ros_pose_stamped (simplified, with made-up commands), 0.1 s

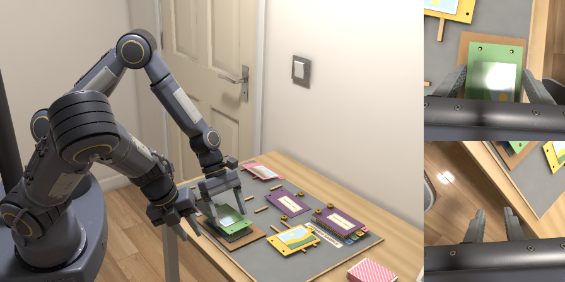R 386 -161 123, 43 5 -90, 88 -23 41, 28. L 518 -29 60, 21 -46 -86, -91 -42 0, 84. Base. Camera 270 -1051 805, 17 88 -44, 98 -20 -2
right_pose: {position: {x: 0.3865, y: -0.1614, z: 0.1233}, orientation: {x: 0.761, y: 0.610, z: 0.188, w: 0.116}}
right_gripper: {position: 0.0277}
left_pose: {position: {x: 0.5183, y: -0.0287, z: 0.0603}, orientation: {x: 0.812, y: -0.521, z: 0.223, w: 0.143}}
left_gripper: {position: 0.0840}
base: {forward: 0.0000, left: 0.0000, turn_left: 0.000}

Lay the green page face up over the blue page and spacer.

right_pose: {position: {x: 0.3865, y: -0.1613, z: 0.1233}, orientation: {x: 0.761, y: 0.610, z: 0.188, w: 0.116}}
left_pose: {position: {x: 0.5185, y: -0.0287, z: 0.0525}, orientation: {x: 0.812, y: -0.520, z: 0.223, w: 0.143}}
left_gripper: {position: 0.0752}
